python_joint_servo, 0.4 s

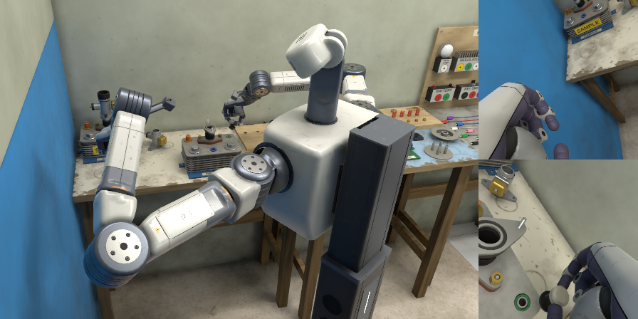R joints 90 58 -93 111 57 -65 62, 585 -240 124, 2 3 -100, 100 -1 2, 9, tips 18 30 106, 18 63 108, 7 45 62, -10 43 55, -22 42 51. L joints 104 94 -68 134 93 -87 36, 376 353 293, 0 0 -100, -100 9 0, 7, tips 18 -31 107, 18 -63 108, 6 -43 74, -10 -40 66, -21 -39 60. Torso joints 652. Base. Camera -475 832 879, 59 -62 -52, -71 -70 3
right.servo_j([1.572, 1.012, -1.623, 1.934, 0.991, -1.133, 1.082])
right.gripper.move(0.009)
right.move_thumb(0.018, 0.030, 0.106)
right.move_index(0.018, 0.063, 0.108)
right.move_middle(0.007, 0.045, 0.062)
right.move_ring(-0.010, 0.043, 0.055)
right.move_little(-0.022, 0.042, 0.051)
left.servo_j([1.823, 1.646, -1.184, 2.332, 1.630, -1.514, 0.620])
left.gripper.move(0.007)
left.move_thumb(0.018, -0.031, 0.107)
left.move_index(0.018, -0.063, 0.108)
left.move_middle(0.006, -0.043, 0.074)
left.move_ring(-0.010, -0.040, 0.066)
left.move_little(-0.021, -0.039, 0.060)
torso.move(0.652)
base.move(0.000, 0.000, 0.000)

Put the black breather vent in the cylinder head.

right.servo_j([1.535, 0.970, -1.625, 1.954, 0.928, -1.141, 1.159])
right.gripper.move(0.000)
right.move_thumb(0.018, 0.035, 0.104)
right.move_index(0.019, 0.054, 0.104)
right.move_ring(-0.010, 0.044, 0.055)
right.move_little(-0.021, 0.041, 0.051)
left.servo_j([1.823, 1.648, -1.184, 2.332, 1.630, -1.513, 0.619])
left.move_little(-0.021, -0.039, 0.059)
